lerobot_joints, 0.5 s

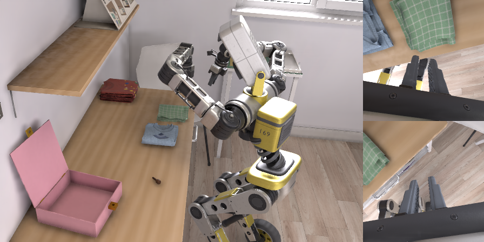R joints 125 67 -108 127 -85 83 -125, 394 -249 141, 30 2 -95, 6 -100 0, 18. L joints 117 3 -102 77 118 -87 73, 434 -46 161, 0 0 -100, 6 -100 0, 18. Torso joints 232. Base. Camera -499 1323 1002, 48 -70 -53, -80 -59 6
{"right_j1.pos": 124.5, "right_j2.pos": 66.7, "right_j3.pos": -108.1, "right_j4.pos": 126.6, "right_j5.pos": -85.3, "right_j6.pos": 83.1, "right_j7.pos": -124.7, "right_grip.pos": 17, "left_j1.pos": 116.5, "left_j2.pos": 3.2, "left_j3.pos": -101.8, "left_j4.pos": 76.8, "left_j5.pos": 118.0, "left_j6.pos": -86.8, "left_j7.pos": 73.4, "left_grip.pos": 16, "t1.pos": 232.1, "forward.pos": 0.0, "left.pos": 0.0, "turn_left.pos": 0.0}

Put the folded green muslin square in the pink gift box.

{"right_j1.pos": 124.4, "right_j2.pos": 66.3, "right_j3.pos": -108.1, "right_j4.pos": 126.5, "right_j5.pos": -85.2, "right_j6.pos": 83.1, "right_j7.pos": -124.4, "right_grip.pos": 17, "left_j1.pos": 116.5, "left_j2.pos": 3.6, "left_j3.pos": -101.8, "left_j4.pos": 77.1, "left_j5.pos": 118.0, "left_j6.pos": -86.6, "left_j7.pos": 73.4, "left_grip.pos": 16, "t1.pos": 232.1, "forward.pos": 0.0, "left.pos": 0.0, "turn_left.pos": -9.5}
